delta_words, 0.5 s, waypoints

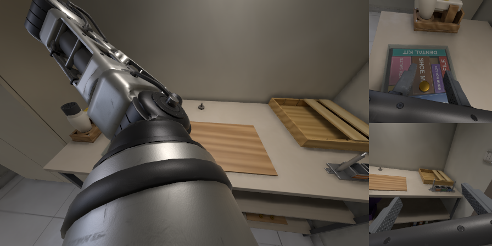R 309 148 -299, 38 7 92, 85 -43 -31, 110. L -196 343 392, -74 61 28, 35 0 94, 50. Base. Head 75 41. Camera 478, 0 66 75, 100 0 0

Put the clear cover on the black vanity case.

done
